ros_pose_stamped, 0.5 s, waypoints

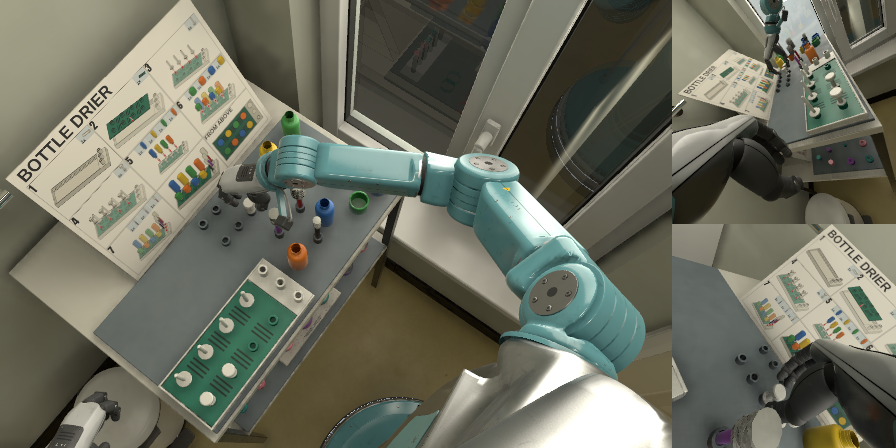R 571 -276 49, 0 0 -100, 96 27 0, 34, tips 15 22 125, 21 71 125, 4 71 126. L 521 165 83, 0 0 -100, -44 90 0, 30, tips 15 -24 125, 21 -69 126, 4 -69 125. Base. Camera 216 -3 1035, 18 -31 -93, -85 -53 1
right_pose: {position: {x: 0.5710, y: -0.2757, z: 0.0486}, orientation: {x: 0.605, y: 0.796, z: 0.000, w: 0.000}}
right_gripper: {position: 0.0337}
right_thumb: {thumb_x: 0.0147, thumb_y: 0.0222, thumb_z: 0.1248}
right_index: {index_x: 0.0207, index_y: 0.0711, index_z: 0.1251}
right_middle: {middle_x: 0.0040, middle_y: 0.0707, middle_z: 0.1257}
left_pose: {position: {x: 0.5212, y: 0.1650, z: 0.0825}, orientation: {x: 0.224, y: -0.975, z: 0.001, w: 0.002}}
left_gripper: {position: 0.0300}
left_thumb: {thumb_x: 0.0152, thumb_y: -0.0240, thumb_z: 0.1246}
left_index: {index_x: 0.0208, index_y: -0.0693, index_z: 0.1256}
left_middle: {middle_x: 0.0037, middle_y: -0.0688, middle_z: 0.1252}
base: {forward: 0.0000, left: 0.0000, turn_left: 0.000}

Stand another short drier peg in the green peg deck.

right_pose: {position: {x: 0.5710, y: -0.2757, z: 0.0487}, orientation: {x: 0.605, y: 0.797, z: 0.000, w: 0.000}}
right_gripper: {position: 0.0153}
right_thumb: {thumb_x: 0.0149, thumb_y: 0.0321, thumb_z: 0.1243}
right_index: {index_x: 0.0207, index_y: 0.0640, index_z: 0.1251}
right_middle: {middle_x: 0.0040, middle_y: 0.0596, middle_z: 0.1252}
left_gripper: {position: 0.0302}
left_thumb: {thumb_x: 0.0151, thumb_y: -0.0242, thumb_z: 0.1245}
left_index: {index_x: 0.0208, index_y: -0.0697, index_z: 0.1256}
left_middle: {middle_x: 0.0037, middle_y: -0.0689, middle_z: 0.1252}
